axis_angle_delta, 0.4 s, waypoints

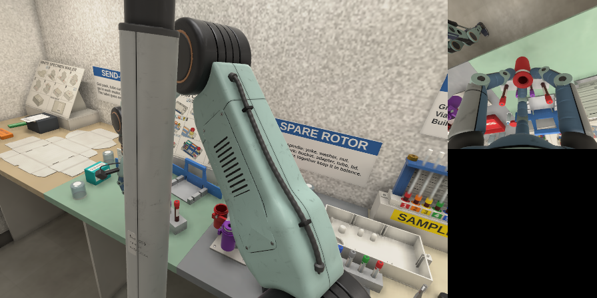R 211 515 989, 1 1 -100, 77 63 1, 29, tips 0 -22 146, 20 12 146, -19 11 146. Base. Camera -225 36 1474, 81 38 -44, 46 -88 8

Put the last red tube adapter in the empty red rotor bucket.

position: 1.8 -3.5 7.9; rotation: -1.00 -0.06 0.00 0.5; gripper: 1.4; thumb: 0.0 1.1 -0.4; index: -1.3 -0.7 -0.6; middle: 1.4 -0.8 -0.7
base: 0.0 0.0 0.0
